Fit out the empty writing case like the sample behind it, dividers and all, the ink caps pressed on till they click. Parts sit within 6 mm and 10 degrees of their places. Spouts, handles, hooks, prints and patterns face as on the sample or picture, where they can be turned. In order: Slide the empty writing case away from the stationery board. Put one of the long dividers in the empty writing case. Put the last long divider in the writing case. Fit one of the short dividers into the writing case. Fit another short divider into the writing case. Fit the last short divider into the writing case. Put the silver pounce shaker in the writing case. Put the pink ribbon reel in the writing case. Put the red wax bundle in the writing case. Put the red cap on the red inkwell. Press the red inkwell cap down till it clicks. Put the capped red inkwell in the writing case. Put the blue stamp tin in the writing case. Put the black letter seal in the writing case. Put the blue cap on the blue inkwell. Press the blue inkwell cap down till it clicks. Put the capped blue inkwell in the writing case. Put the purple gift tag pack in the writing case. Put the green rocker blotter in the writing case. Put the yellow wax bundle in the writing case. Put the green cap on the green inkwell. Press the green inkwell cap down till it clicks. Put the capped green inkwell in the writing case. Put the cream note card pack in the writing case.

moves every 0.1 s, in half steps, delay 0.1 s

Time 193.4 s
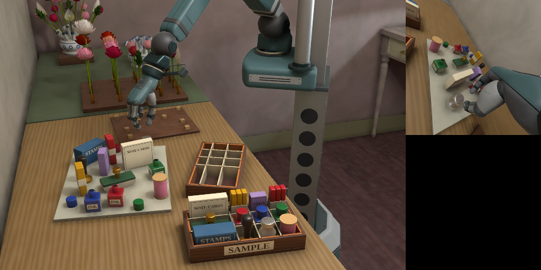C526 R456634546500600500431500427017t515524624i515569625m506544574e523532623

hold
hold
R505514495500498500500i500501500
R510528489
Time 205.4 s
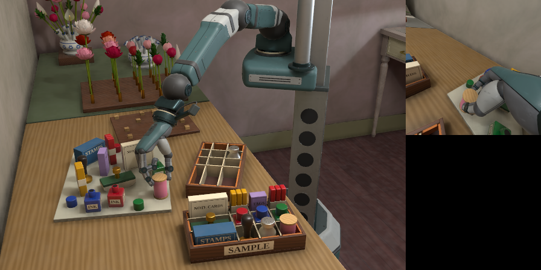C526 R472644490521591466415500448018t515524624i515569625m506543574e525567597

Ri501491498m500500497
Rm500500497
Rt500510498i500490498m500500497
Ri501490498m500500497
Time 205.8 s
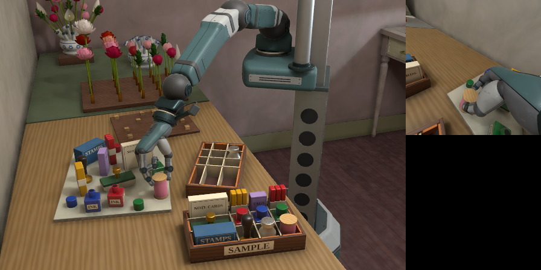C526 R472644490521591466415500448016t515525624i515568625m506544570e525567597

R500494502m500500497
R502474502
R507452507m500500497
R528450527500498500500
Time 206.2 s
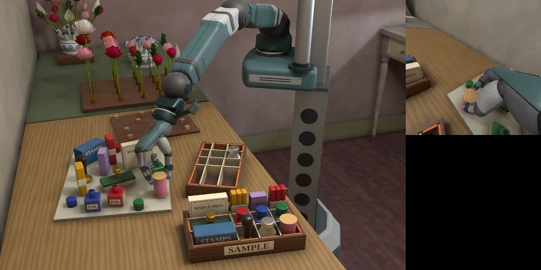C526 R472640490521591465415500448016t515525624i515568625m506544567e526563598

R549458550m500500497
R565470564500496500500
R571480569500496500500
R572486572502494500500m500501499
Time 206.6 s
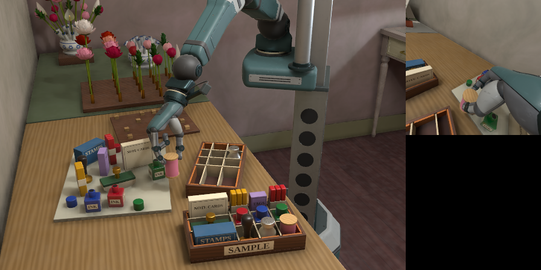C526 R483632501522591465416500446016t515525624i515568625m507544563e532542606

R574486570502494498500
R574484570502494498500
R574484570502494498500
R574486570502494498500
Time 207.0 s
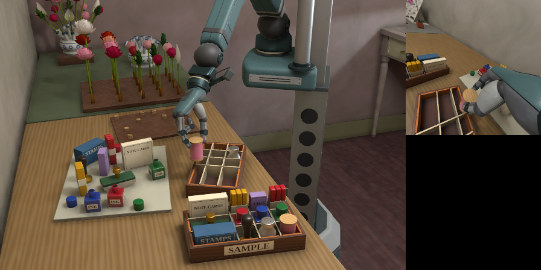C526 R498629516523591466418500443017t515525624i515568625m506545563e540527616

R574486570502494498500
R575486568502494498500
R571488565500492500500
R561504554500494500500
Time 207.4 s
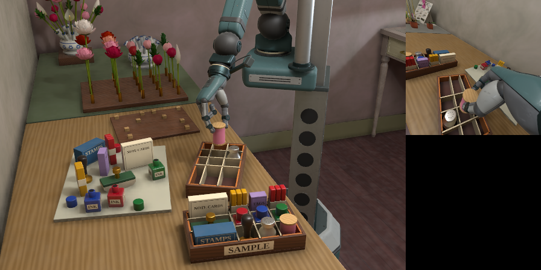C526 R514626531525591468420500440017t515525624i515568625m506545563e548517627

R545522539502496498500
R525534520
R509534505
R502522500
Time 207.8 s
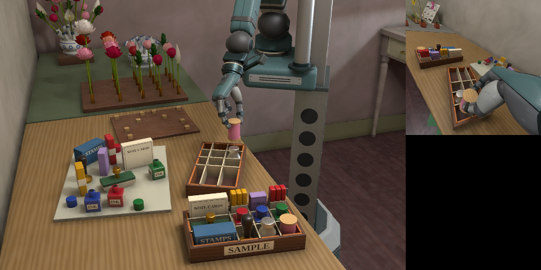C526 R521631538526591469422501437017t515525624i515568625m506545563e549517627

hold
hold
hold
R500500500
R502504500500498502500
